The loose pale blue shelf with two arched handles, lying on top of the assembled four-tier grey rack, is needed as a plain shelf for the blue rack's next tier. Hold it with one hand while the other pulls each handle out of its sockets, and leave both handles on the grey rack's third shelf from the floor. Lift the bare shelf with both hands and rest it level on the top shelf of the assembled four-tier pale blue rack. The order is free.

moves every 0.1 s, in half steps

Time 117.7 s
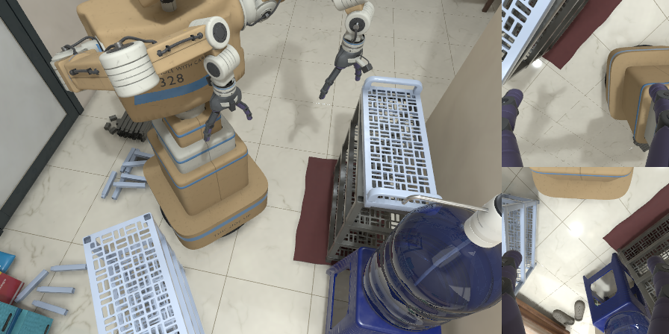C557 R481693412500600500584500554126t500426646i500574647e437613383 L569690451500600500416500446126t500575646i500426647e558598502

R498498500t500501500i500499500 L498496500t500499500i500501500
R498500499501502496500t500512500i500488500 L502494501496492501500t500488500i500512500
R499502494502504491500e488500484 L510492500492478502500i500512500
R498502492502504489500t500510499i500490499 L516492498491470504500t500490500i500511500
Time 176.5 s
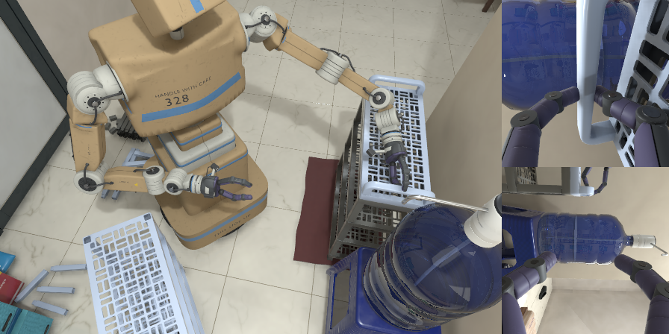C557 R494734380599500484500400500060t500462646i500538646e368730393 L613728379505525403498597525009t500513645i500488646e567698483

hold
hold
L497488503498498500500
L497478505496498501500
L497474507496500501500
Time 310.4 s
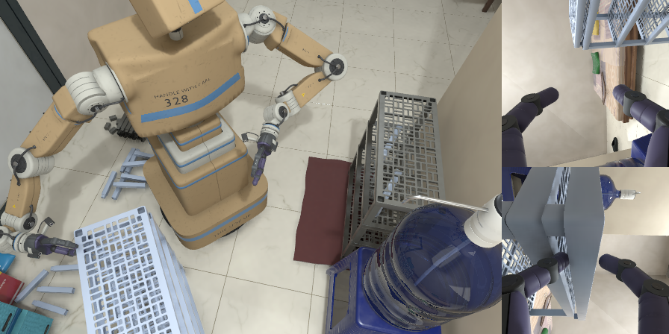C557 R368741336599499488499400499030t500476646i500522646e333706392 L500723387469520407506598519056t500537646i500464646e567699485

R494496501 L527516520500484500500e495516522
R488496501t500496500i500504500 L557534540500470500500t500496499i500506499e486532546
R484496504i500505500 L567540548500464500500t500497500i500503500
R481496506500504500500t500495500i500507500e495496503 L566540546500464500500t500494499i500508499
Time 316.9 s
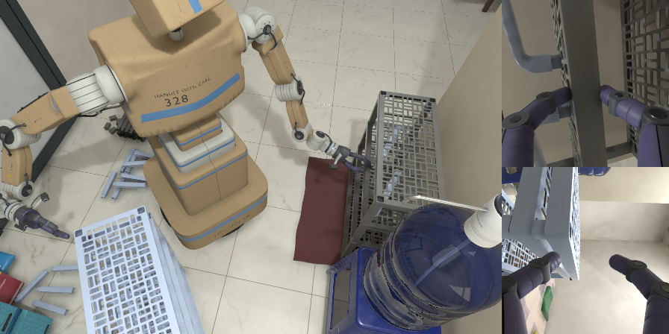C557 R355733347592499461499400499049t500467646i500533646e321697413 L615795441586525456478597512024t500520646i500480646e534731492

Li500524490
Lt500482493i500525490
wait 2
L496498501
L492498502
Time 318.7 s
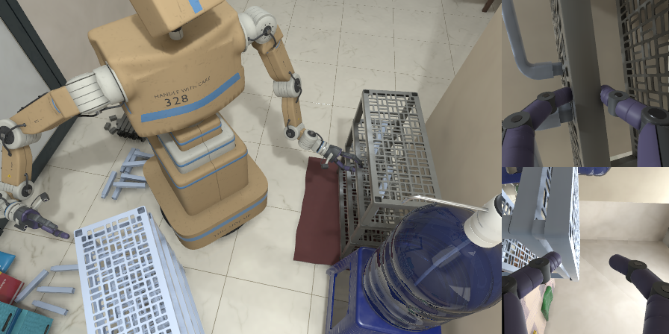C557 R355733347592499461499400499049t500467646i500533646e321697413 L606795442586525456478597512023t500520646i500481646e532732498

L500498500500506502500
L499498502500512502500
L499498504500516500500
L497498505500516500500
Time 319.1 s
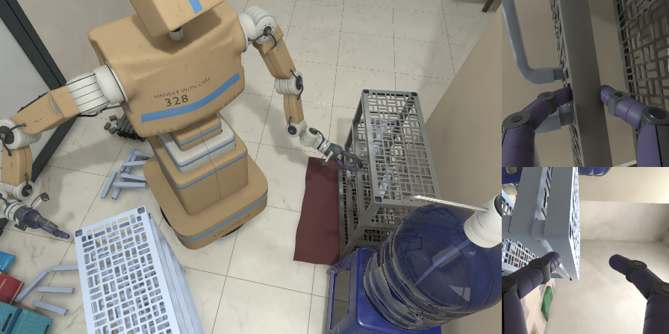C557 R355733347592499461499400499049t500467646i500533646e321697413 L606795442582525448479597513022t500520646i500481646e534731501

L493500504500514502500t500481492i500523491
L491498504502510501500
L491498504502508500500
L491498504500506500500
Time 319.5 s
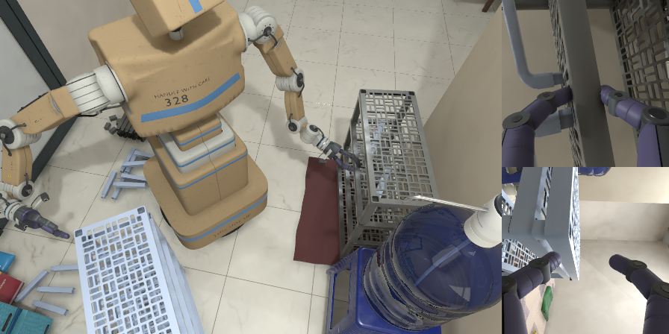C557 R355733347592499461499400499049t500467646i500533646e321697413 L604795443578525443480597515023t500520646i500481646e535730504

L493498504500504502500
L495498503
hold
L499498502500502500500
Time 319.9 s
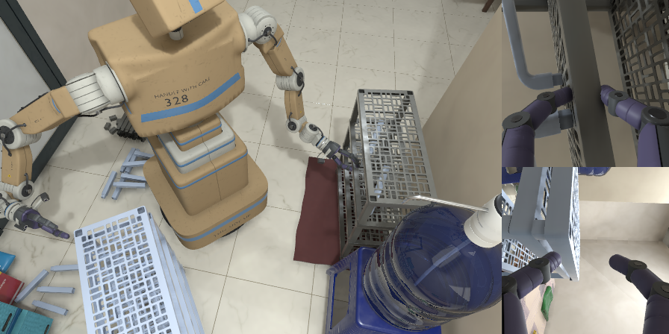C557 R355733347592499461499400499049t500467646i500533646e321697413 L603795443578525442480597515023t500520646i500481646e535729505

hold
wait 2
L499498504
L500498508
hold
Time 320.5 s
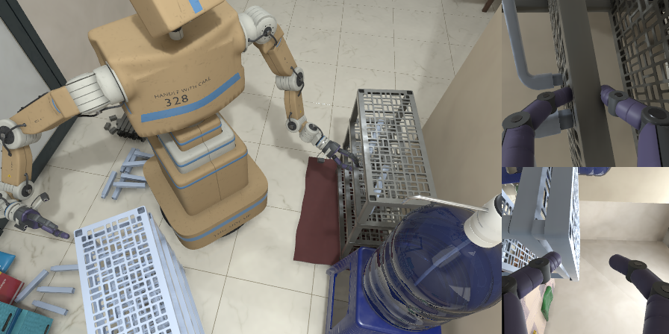C557 R355733347592499461499400499049t500467646i500533646e321697413 L603795443577524441481597515023t500520646i500481646e535730505

L499498506
L497498507
hold
L497498505
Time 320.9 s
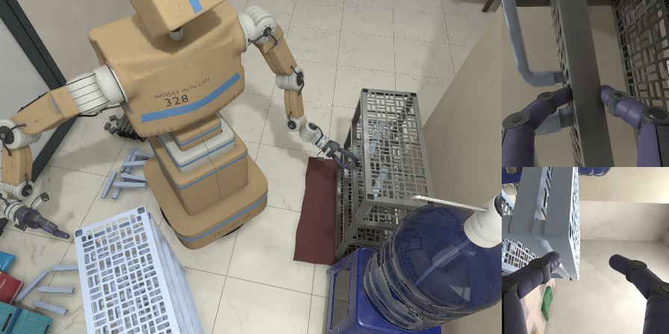C557 R355733347592499461499400499049t500467646i500533646e321697413 L603795444577525441481597515022t500520646i500481646e535729506

L495498505
L495498505
hold
hold
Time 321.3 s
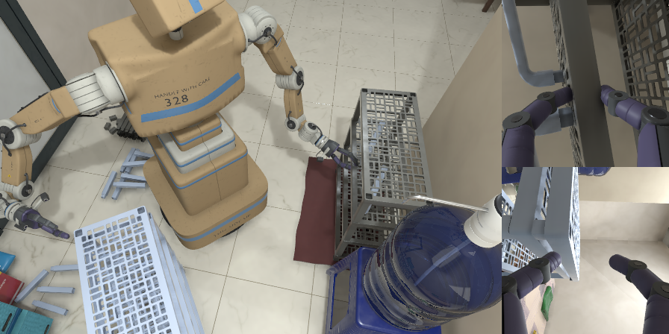C557 R355733347592499461499400499049t500467646i500533646e321697413 L602794445577525441481597515022t500520646i500481646e535729507

hold
hold
L497498503
L495498503
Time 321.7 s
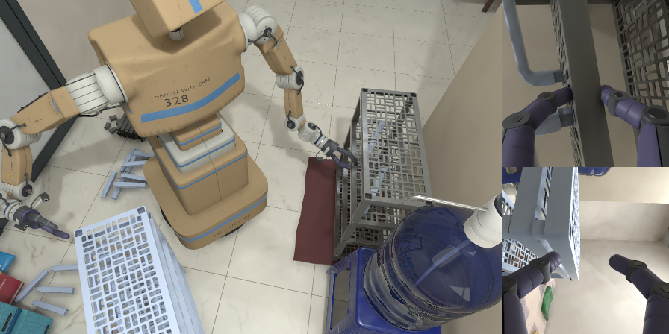C557 R355733347592499461499400499049t500467646i500533646e321697413 L602795445577525441480597515022t500520646i500481646e535729507

L492498502
L492498502
L490498502
L490498502
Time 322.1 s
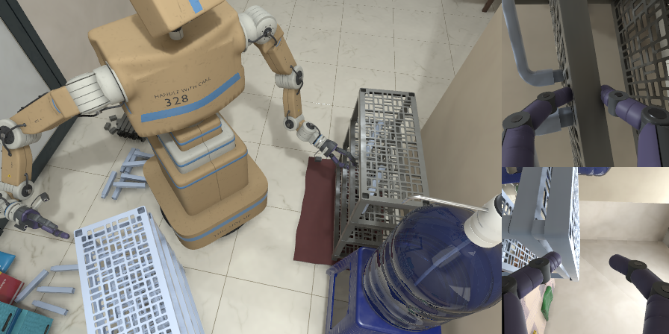C557 R355733347592499461499400499049t500467646i500533646e321697413 L600795445577525442480597515022t500520646i500481646e535729508

L492498502
L494498501
L495498503
L497498503
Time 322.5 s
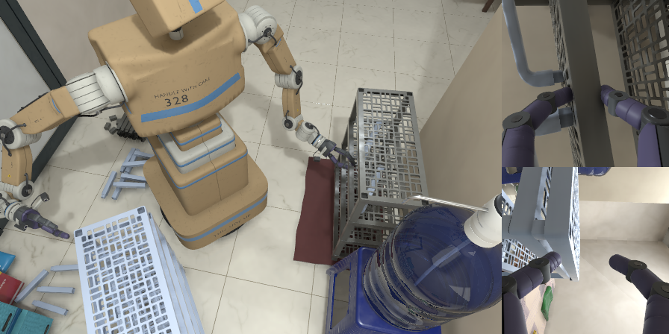C557 R355733347592499461499400499049t500467646i500533646e321697413 L599795445577525441481597515023t500520646i500481646e534729508

L500498500
L503498497
L503498495i500522492
L503500495
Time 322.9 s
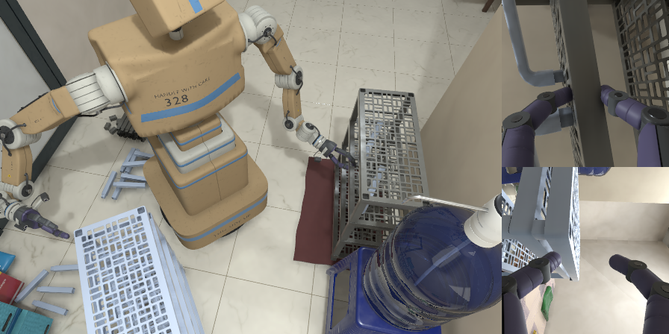C557 R355733347592499461499400499049t500467646i500533646e321697413 L600795444577525442481597515022t500520646i500481646e534730508

hold
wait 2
Lt500490496i500512496
Lt500499500i500501500
Lt500502500i500498500
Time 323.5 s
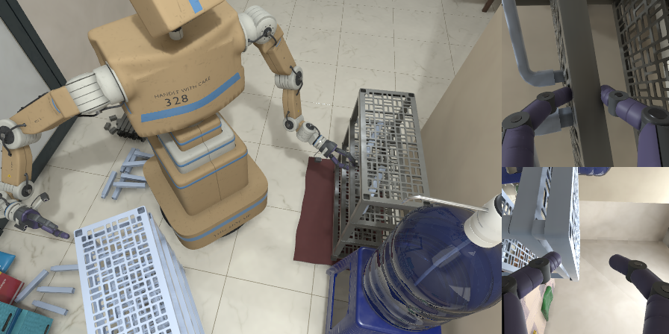C557 R355733347592499461499400499049t500467646i500533646e321697413 L600795444577525442481597515023t500520646i500480646e534730507

Lt500504500i500496500
Lt500511499i500490500
L500498500t500513499i500486500
Lt500508500i500491500
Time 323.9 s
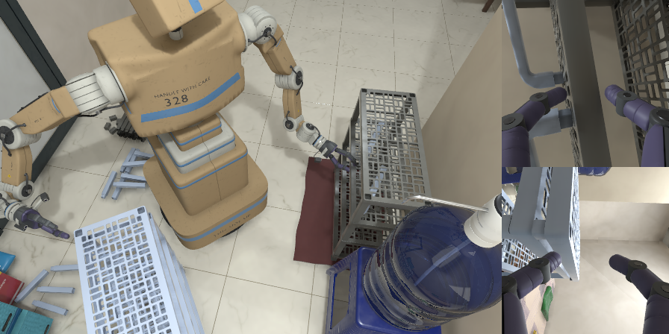C557 R355733347592499461499400499049t500467646i500533646e321697413 L600795444577525441480597515044t500531646i500471646e534730507

Li500496500
hold
hold
hold
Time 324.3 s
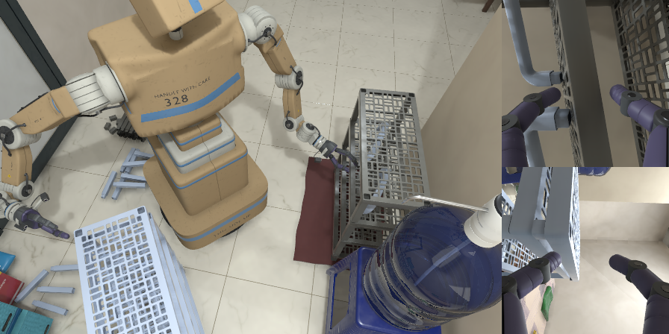C557 R355733347592499461499400499049t500467646i500533646e321697413 L600795444577525441480597516051t500534646i500467646e535729507

hold
hold
L481498505
L459496510
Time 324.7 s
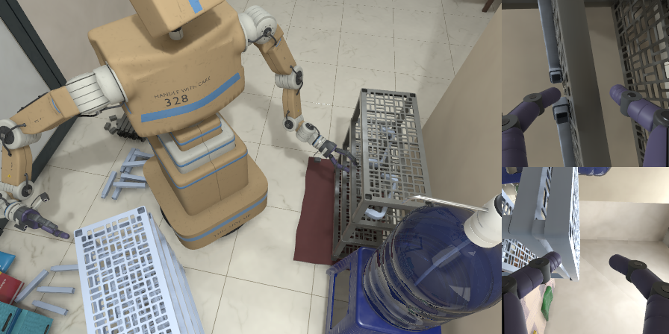C557 R355733347592499461499400499049t500467646i500533646e321697413 L598795444577525441480597515051t500534646i500467646e534729508

L447490512
L441486512500500500500
L437476511
L431464512e499490533
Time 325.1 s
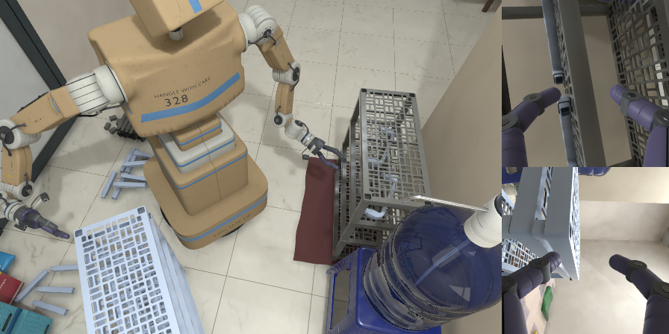C557 R355733347592499461499400499049t500467646i500533646e321697413 L586792446577526442480597516051t500534646i500467646e532729515

L429450514e497488540
L435446513e484490545
L463462509e483494531
L490486502
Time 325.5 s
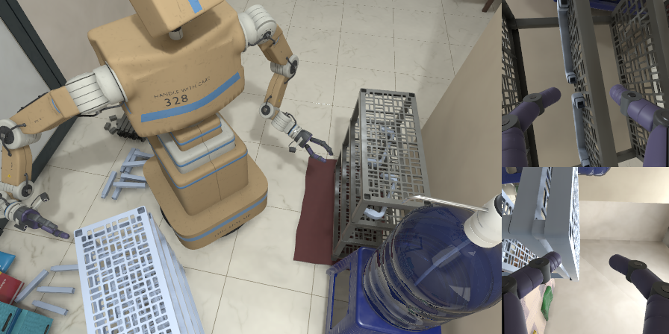C557 R355733347592499461499400499049t500467646i500533646e321697413 L573782449577526442479596516051t500534646i500467646e530726524

hold
hold
hold
hold
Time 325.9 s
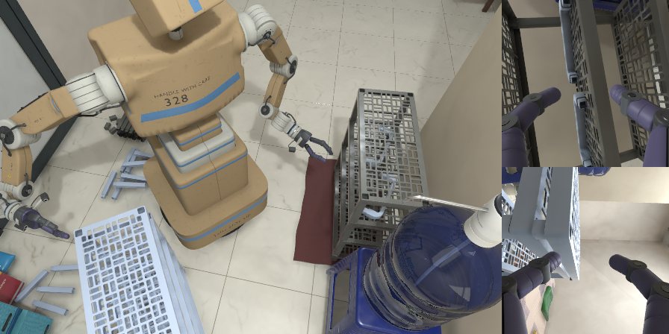C557 R355733347592499461499400499049t500467646i500533646e321697413 L573782448577526442480597516051t500534646i500467646e530726523

hold
hold
hold
hold
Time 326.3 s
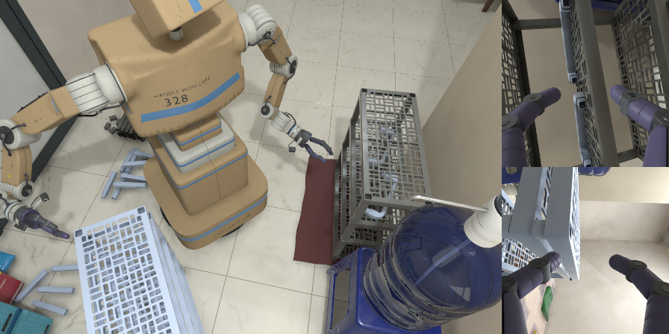C557 R355733347592499461499400499049t500467646i500533646e321697413 L573782448577525442480597516051t500534646i500467646e530726523

hold
hold
hold
R484474512500504500500
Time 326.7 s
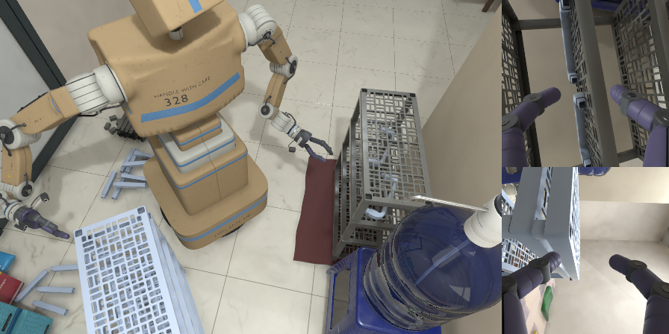C557 R355733347592499461499400499049t500467646i500533646e321697413 L573782448577525442480597516051t500534646i500467646e530726523

R470450521500510500500
R465444527500512500500
R467444526500512498500i500500501
R465444527500512498500
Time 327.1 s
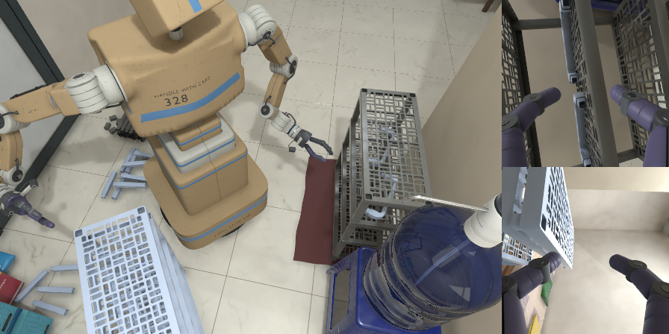C557 R347721352588500452499400499049t500467646i500533646e317687420 L573782448577525442480597516051t500534646i500467646e530726523

R469446524498512499500
R481464515
R495486505
hold
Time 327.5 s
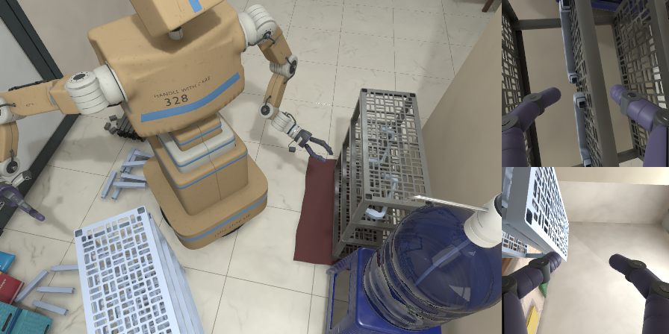C557 R343715354586499449499400500049t500467646i500533647e315682424 L573782448577525442480597516051t500534646i500467646e530726523

hold
L500498502
hold
hold
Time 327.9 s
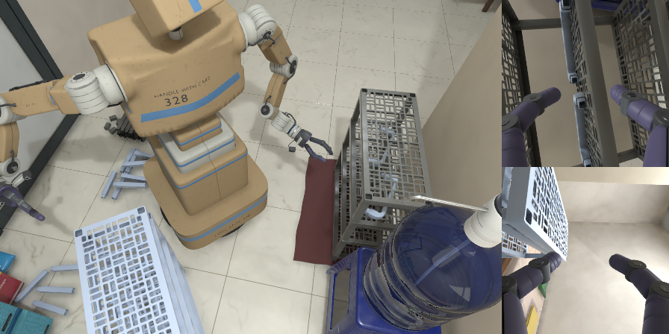C557 R343716354586499449498400500049t500467646i500533647e315682425 L573782448577525442480597516051t500534646i500467646e530726523

hold
hold
hold
hold
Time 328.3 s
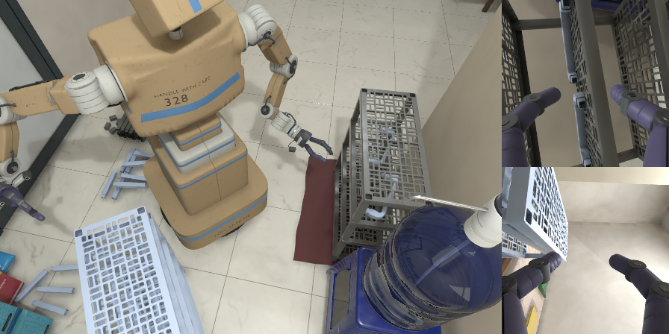C557 R343716354586499449498400500049t500467646i500533647e315682425 L573782448577525442480597516051t500534646i500467646e530726524

done
